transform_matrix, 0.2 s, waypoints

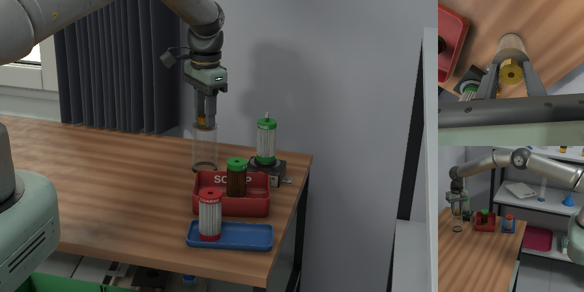R 741 -97 826, 0 0 -100, 68 73 0, 35. Base. Camera -535 -497 1336, 88 25 -40, 28 -96 2
matrix: -0.734 0.679 0.000 0.741 0.679 0.734 -0.001 -0.097 0.000 0.000 -1.000 0.826; gripper: 0.035
base: 0.000 0.000 0.000

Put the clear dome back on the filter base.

gripper: 0.000
